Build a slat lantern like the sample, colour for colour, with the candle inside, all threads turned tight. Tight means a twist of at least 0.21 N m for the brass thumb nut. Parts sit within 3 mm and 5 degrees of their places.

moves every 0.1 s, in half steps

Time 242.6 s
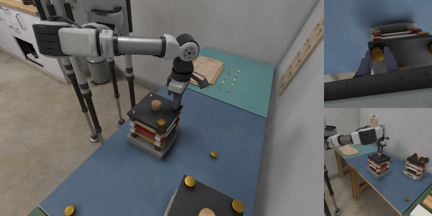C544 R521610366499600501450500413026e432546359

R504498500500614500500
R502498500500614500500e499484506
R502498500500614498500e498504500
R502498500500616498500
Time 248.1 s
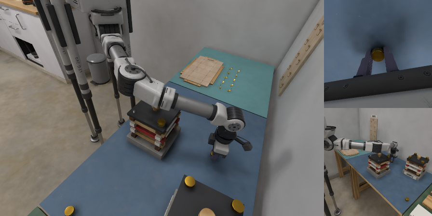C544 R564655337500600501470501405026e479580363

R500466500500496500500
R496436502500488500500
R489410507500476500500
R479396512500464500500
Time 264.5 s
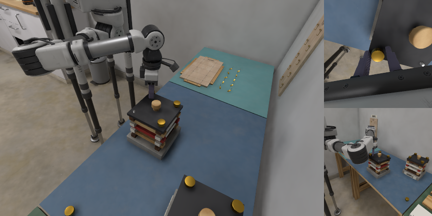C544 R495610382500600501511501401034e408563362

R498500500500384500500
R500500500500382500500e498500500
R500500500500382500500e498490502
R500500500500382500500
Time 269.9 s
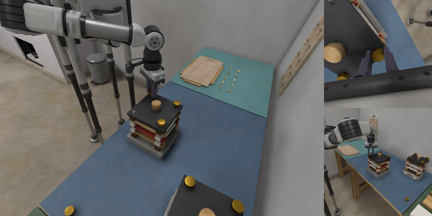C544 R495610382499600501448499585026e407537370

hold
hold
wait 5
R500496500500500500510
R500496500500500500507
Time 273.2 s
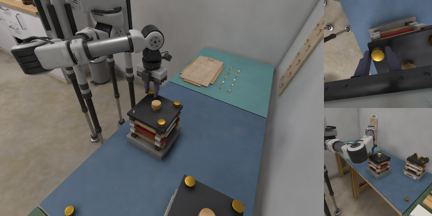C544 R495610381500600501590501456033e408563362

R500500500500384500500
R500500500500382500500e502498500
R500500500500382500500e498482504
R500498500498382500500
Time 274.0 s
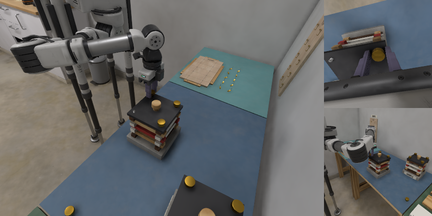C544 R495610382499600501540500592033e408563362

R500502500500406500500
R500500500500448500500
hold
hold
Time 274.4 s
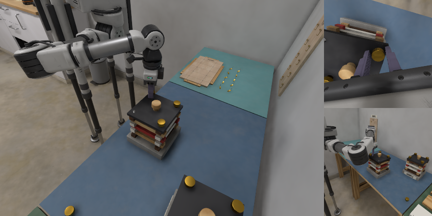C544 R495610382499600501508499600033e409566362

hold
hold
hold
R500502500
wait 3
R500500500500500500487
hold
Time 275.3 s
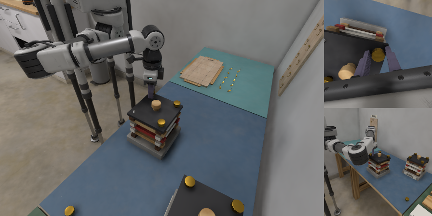C544 R495610382499600501508499600033e409566362

hold
hold
hold
hold
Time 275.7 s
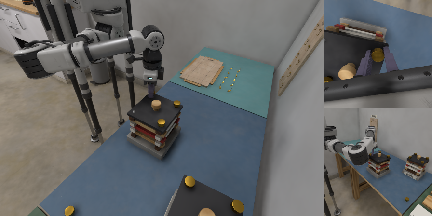C544 R495610382499600501508499600027e409566362

R500500500500524500492
R500500500500568500500
R500500500500602500500
R500500498500616500500
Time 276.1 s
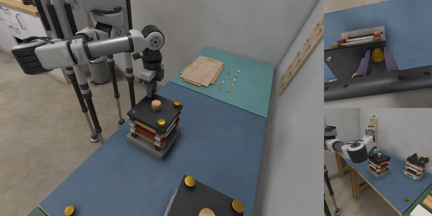C544 R495610382499600501554500584026e408563362

R500500498500618500500
R500500498500618500500
R500500498500618500500
R500500498500618500500
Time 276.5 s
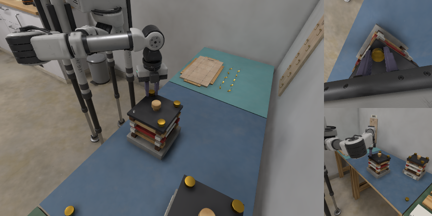C544 R495610382500600501598500519026e407557364

R500500498500618500500
R500500498500616500500
R500500498500618500500
R500500498500618500500
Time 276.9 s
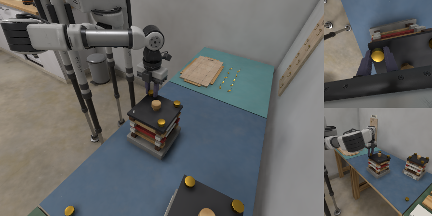C544 R495610382500600501581501442026e407549366

R500500498500618500500
R500500500500618500500e499468510
R500500500500618500500e500488504
R500500500500618500500
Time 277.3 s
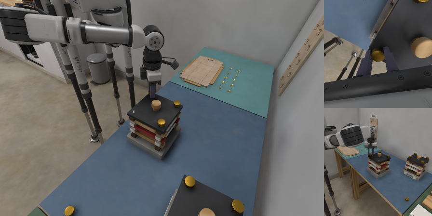C544 R495610382500600501514501401026e407543368

R500500500500618500500e500498500
R500500500500618500500e500500500
R500500500500616500500e498504498
R500500500500616500500e500502500
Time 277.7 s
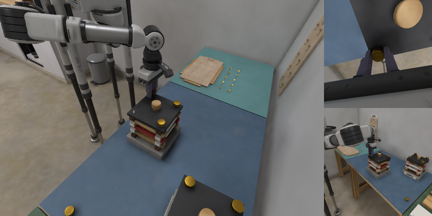C544 R495610381500600501438500422026e407542368

R500500500500618500500e500494502
R500500500500618500500e498506498
R500500500500618500500e500498500
R500500500500618500500e496506498
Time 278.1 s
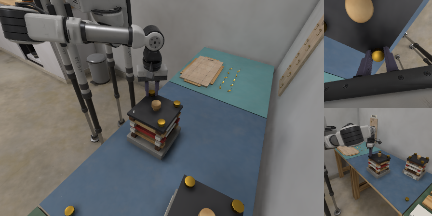C544 R495610381499600501400500491026e407542368

R500500500500618500500e500498500
R500500500500618500500e500490504
R500500500500618500500e500498500
R500500500500618500500e500494502
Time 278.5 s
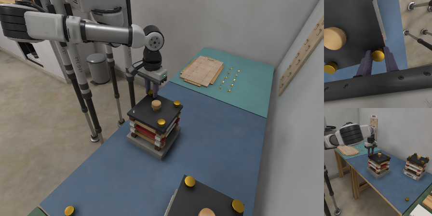C544 R495610381499600501425499566026e407541368

R500500500500594500500
R502500500500550500500
hold
hold
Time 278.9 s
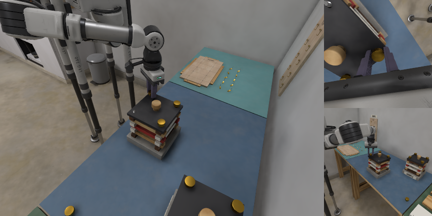C544 R495610381499600501450499587026e407539369

R502500500500500500510
R502500500500500500507
hold
hold
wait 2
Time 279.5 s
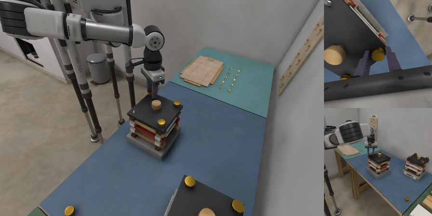C544 R495610382499600501450499587033e407539369

R498500500500492500500
R498500500500454500500
R500500500500412500500e495538487
R500500500500388500500
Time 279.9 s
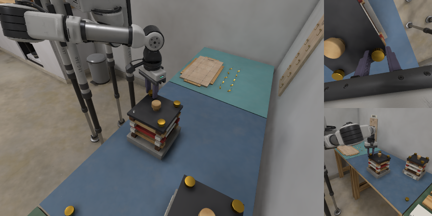C544 R495610382499600501427499569033e407543368

R500500500500384500500
R500500500500382500500
R500500500500382500500
R500500500500382500500e499542488
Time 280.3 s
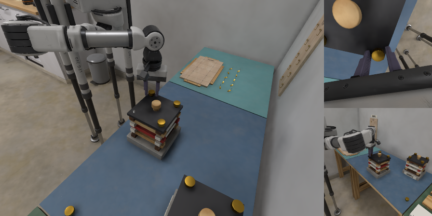C544 R495610382500600501400500495033e407551365

R500500500500382500500
R500500500498382500500
R500500500498382500500
R500500500500382500500e503538492
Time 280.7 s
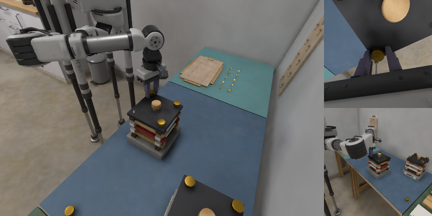C544 R495610382500600500435500424033e408558363

R500500500500382500500
R500500500500384500500
R500500500500384500500e500500500
R498500500500382502500
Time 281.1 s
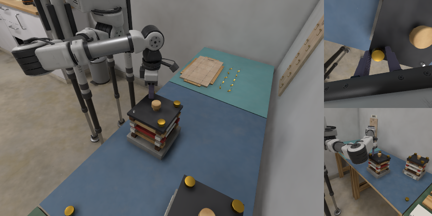C544 R495610382500600501511501401033e408564362

R498500500500382502500
R500502500500382500500e500502500
R502502500500382500500e496488502
R500500500500382500500
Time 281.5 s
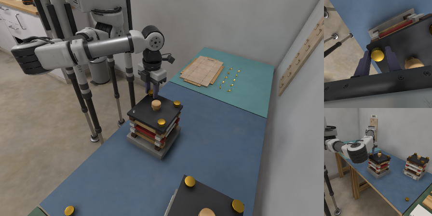C544 R495610381500600501580501439033e408563362

R500498500500382500500e502512498
R500500498500382500500e500492502
R500500500500382500500
R500500502500382500500
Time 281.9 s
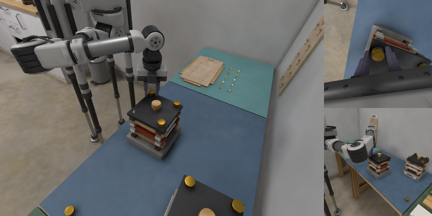C544 R495610381500600501599500516033e408563362

R500500500500382500500e498492502
R500500498500382500500
R498500500500382500500e502502500
R500500502500382500500
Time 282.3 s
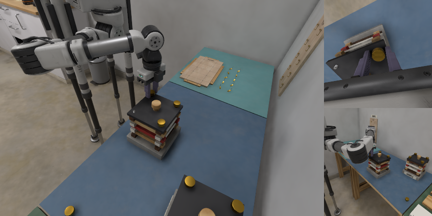C544 R495610382500600501556499583033e408564362

R500500500498390500500
R500500500498428500500
R500500500500470500500
hold
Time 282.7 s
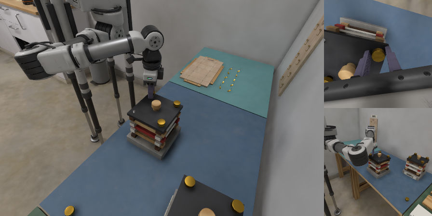C544 R495610382500600501507499600033e409567362

hold
hold
R500500500500500500486
hold
hold
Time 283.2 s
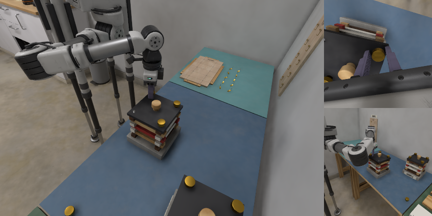C544 R495610382500600501506499600028e409567362

hold
hold
hold
R500500500500524500492
R500500500500568500500
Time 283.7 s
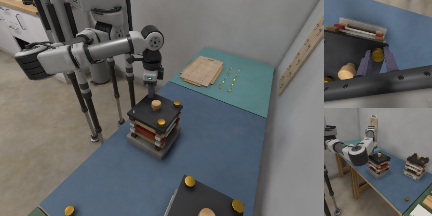C544 R495610382500600501511499599027e409567362

R500500498500602500500
R500500498500616500500
R500500498500618500500
R500500498500618500500
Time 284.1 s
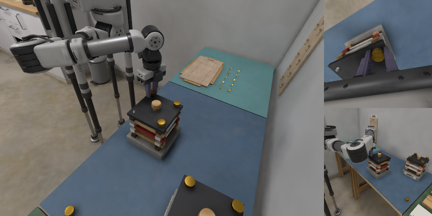C544 R495610382500600501576500565027e408562363

R500500498500618500500
R500500498500620500500
R500500498500620500500
R500500498500618500500
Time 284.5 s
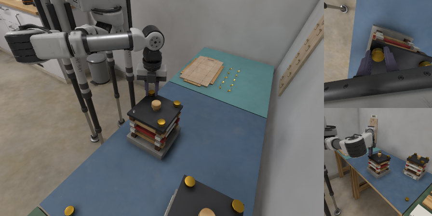C544 R495610382500600500599500489027e407555364

R500500498500618500500e497458512
R500500498500618500500
R500500498500618498500
R500500498500618498500
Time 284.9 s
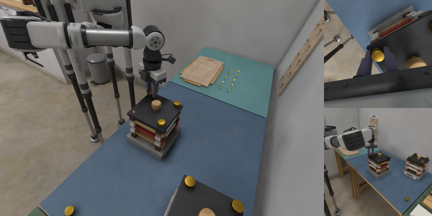C544 R495610382499600501561501420027e407546366

R500500500500618500500e499470510
R498500500500618500500e499486506
R498500500500618500500e500490504
R498500500500618500500e498506498
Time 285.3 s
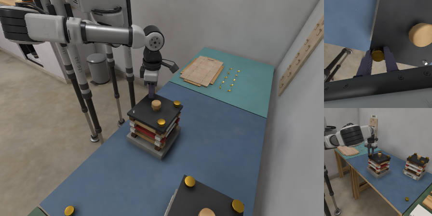C544 R495610382500600501484501401027e407542368

R500500500500620500500
R500500500500620500500e498508498
R500500500500618500500e496502500
R500498500500618500500e498496502
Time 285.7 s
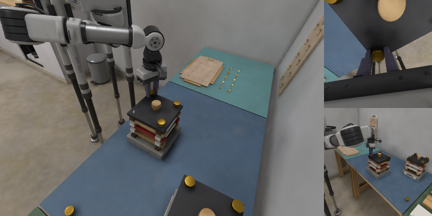C544 R495610381499600501417500444027e407543368

R500498500500620500500e500498500
R500500502500620500500
R500500500500620500500e498506498
R500500500500622500500e500500500
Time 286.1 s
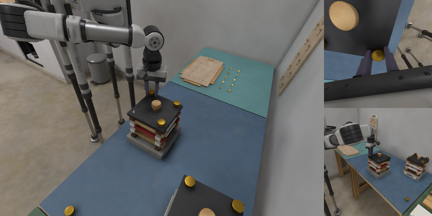C544 R495610382500600501402499522027e407541368

R500500500500596500500
R500500500500552500500
hold
hold
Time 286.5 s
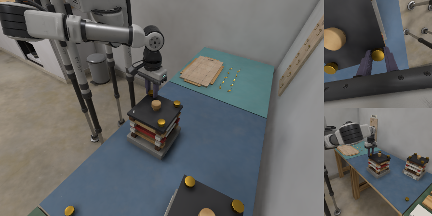C544 R495610382499600501420499560027e407541368

hold
R500500500500502500512
hold
hold
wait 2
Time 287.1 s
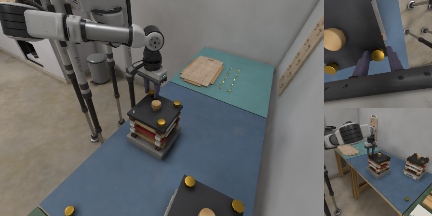C544 R495610382499600501421499561039e407541369

hold
R500486500
R498464498500496500500
R490444483500488500500
R472438455500478500500e464504517
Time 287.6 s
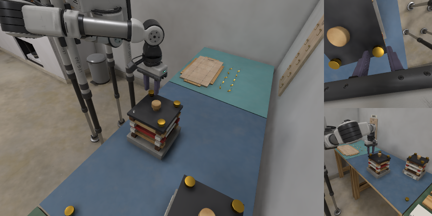C544 R495604380500600501419499558039e406539370

R457450429500468500500e452522517
R444474410500462500500e448536517
R441498404500458500500e450542515
R439514402500456500500e457546512
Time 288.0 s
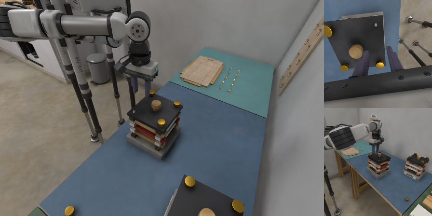C544 R485598364500600501407500536039e396545373

R439522402500454502500e465546509
R441530402498452502500
R441534404498450500500
R441536404498448500500
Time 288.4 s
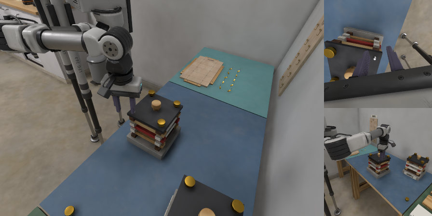C544 R473603345500600501400500504039e389554375

R443540406500448502500
R445542406498446502500
R445546406498446500500
R445548408498446500500
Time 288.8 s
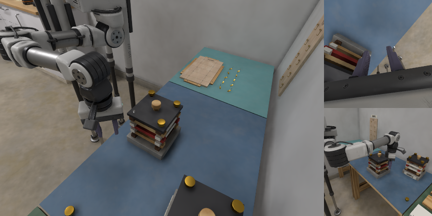C544 R462611326500600501405500468039e387561375

R447550408500448500500
R446552410498448500500
R448554411498450500500
R448558413498450500500
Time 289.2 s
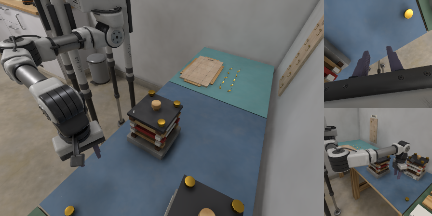C544 R451622308500600501422501437039e389568373

R450560413498452502500
R452566417498456500500
R455566421498460500500
R460568432498466500500
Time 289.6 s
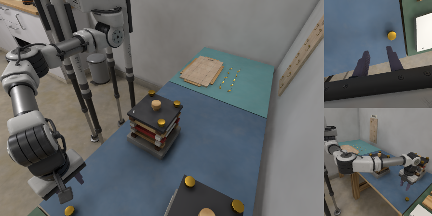C544 R440634292500600502445501417039e395574369

R471562447498472502500
R483554466498480502500
R494536481498488500500
R499518494498494500500
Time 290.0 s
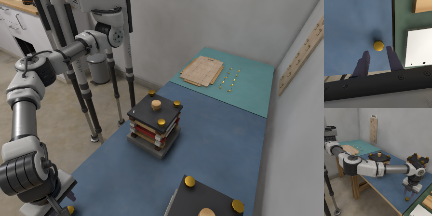C544 R436645284500600501458501409039e400579366

R500504498
hold
hold
hold
hold
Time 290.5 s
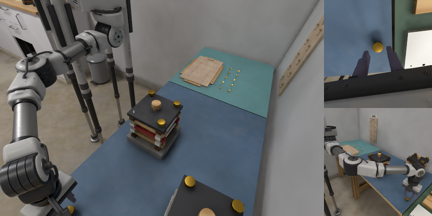C544 R436645284500600500459500409039e400579366

R502518500
R504538500
R504550500
R502542500
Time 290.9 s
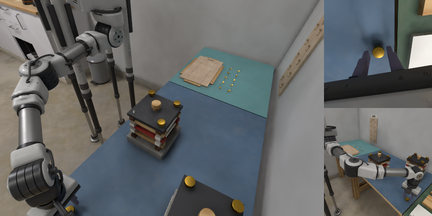C544 R437652284500600501459500409039e401582366

R500526500
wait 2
R500500500
hold
R500500500500500500481
hold
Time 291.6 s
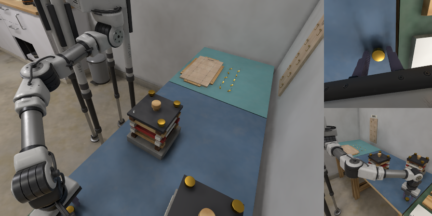C544 R436655284500600500459500409039e402583366

hold
hold
hold
hold
R500488500500498500493
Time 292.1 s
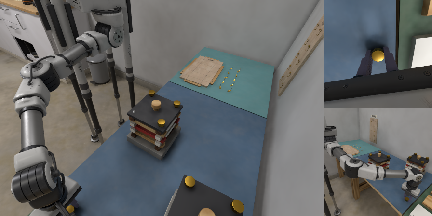C544 R436655284500600500459500409026e402583366

R500468500500496500500
R503440506500488500500
R509416515500472500500
R519406530500458500500e473460513
